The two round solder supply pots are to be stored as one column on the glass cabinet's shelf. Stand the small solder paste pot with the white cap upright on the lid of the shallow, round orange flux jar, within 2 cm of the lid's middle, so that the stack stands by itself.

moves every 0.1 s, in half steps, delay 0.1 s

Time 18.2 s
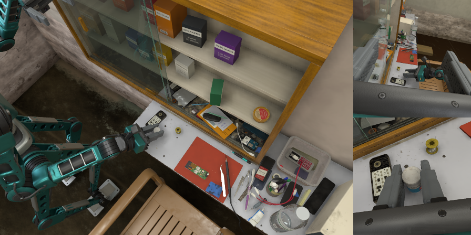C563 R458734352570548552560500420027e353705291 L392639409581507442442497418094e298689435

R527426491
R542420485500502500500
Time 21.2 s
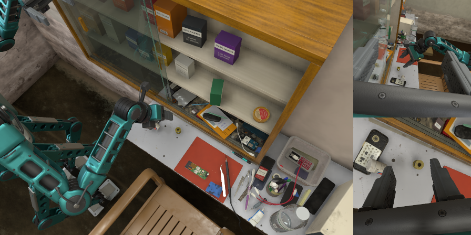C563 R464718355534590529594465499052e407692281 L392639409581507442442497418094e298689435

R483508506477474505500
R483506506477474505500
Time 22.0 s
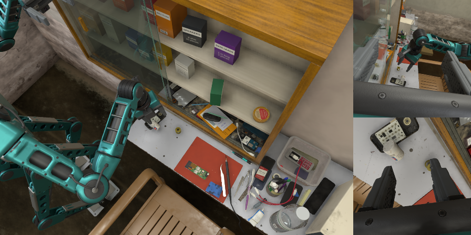C563 R457721358520598507586479546052e420684286 L392639409581507442442497418094e298689435

R485508506479472505500e532474518
R483508508479472505500e527476522
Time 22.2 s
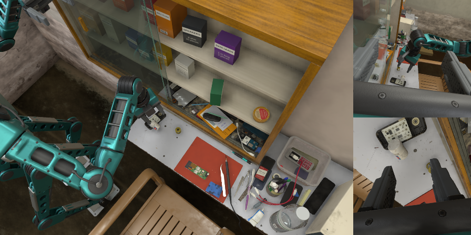C563 R455722358519598501581484557052e424681288 L392639409581507442442497418094e298689435

R481508508479472503500e525480523
R483508506482472502500e521484523
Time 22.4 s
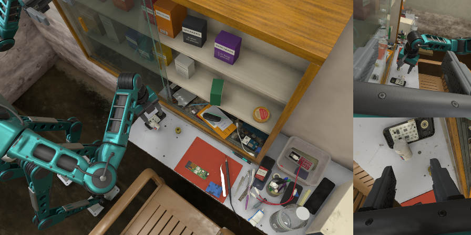C563 R453723359517598495575490566052e427678290 L392639409581507442442497418094e298689435

R485512506484476502500e513492522
R489514507488482502500e510494519
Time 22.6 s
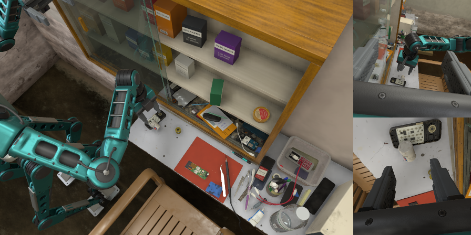C563 R451724360518598488566497575052e430676294 L392639409581507442442497418094e298689435

R491518505494490503500e507494511
R494522501e504496502
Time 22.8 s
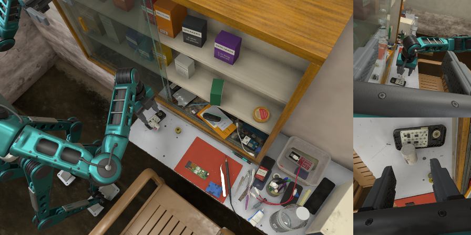C563 R450726361517598486562500578052e431675295 L392639409581507442442497418094e298689435

R498514500
hold
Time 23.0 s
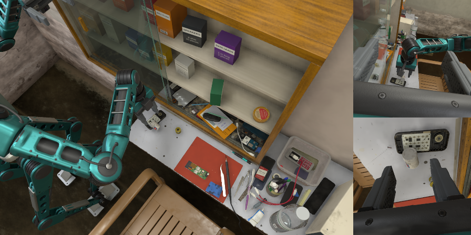C563 R450728361517598486562500578052e431675295 L392639409581507442442497418094e298689435

R500500500
hold
R500502500
R500512498500498498500
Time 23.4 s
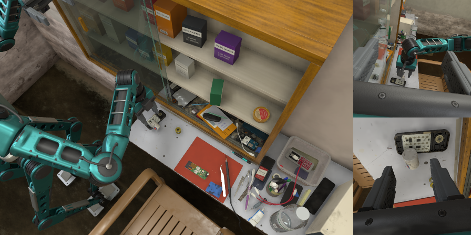C563 R450728361517598486562500578052e431675295 L392639409581507442442497418094e298689435

R502524496
R505534495498498500500
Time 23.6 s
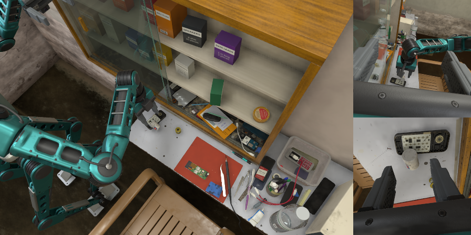C563 R450729360517598487562500578052e431675295 L392639409581507442442497418094e298689435

R505538495498496500500
R505534495
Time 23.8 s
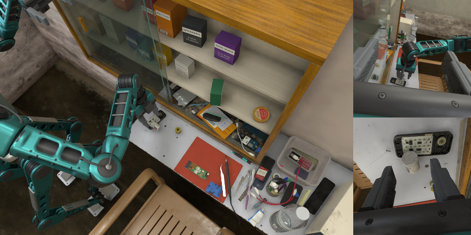C563 R450734360518597486561500579052e430677295 L392639409581507442442497418094e298689435

R505528495
R502522496
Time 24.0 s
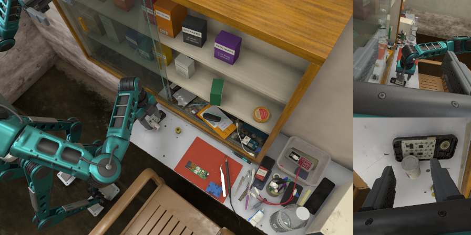C563 R451737359518597486560500580052e429677294 L392639409581507442442497418094e298689435

R502516498
hold
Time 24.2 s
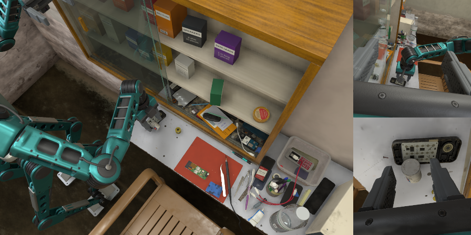C563 R451740359518597486560500580052e429678294 L392639409581507442442497418094e298689435

R500502500
R500500500500500500466
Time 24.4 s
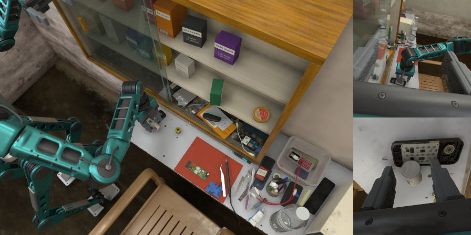C563 R451740359518597486560500580052e429678294 L392639409581507442442497418094e298689435

hold
hold
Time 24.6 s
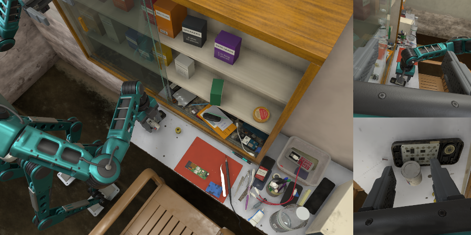C563 R451740359518597486560500580047e429678294 L392639409581507442442497418094e298689435

hold
hold
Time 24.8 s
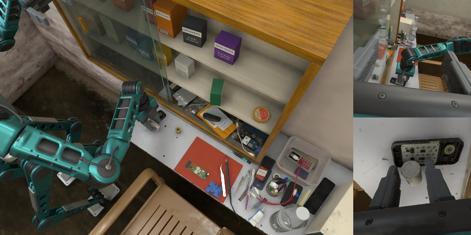C563 R451740359518597486560500580029e429678294 L392639409581507442442497418094e298689435

hold
hold
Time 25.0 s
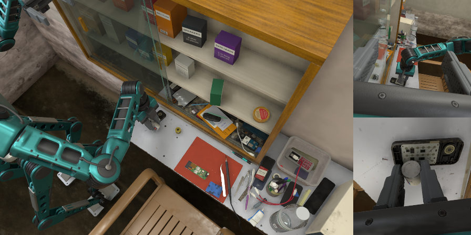C563 R451740359518597486560500580026e429678294 L392639409581507442442497418094e298689435

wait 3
R502484500
R504466499502500500500
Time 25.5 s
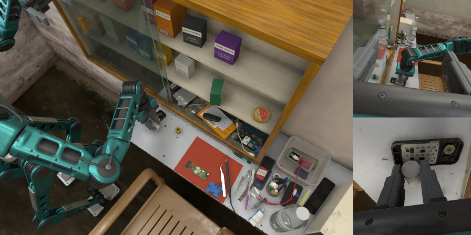C563 R451740359518597486560500580026e429677294 L392639409581507442442497418094e298689435

R512454498506506499500
R521452497512514498500
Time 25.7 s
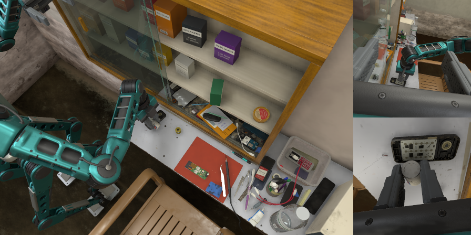C563 R452735358518597487561499579026e430675293 L392639409581507442442497418094e298689435

R527456497518520498500
R529464496522524499500
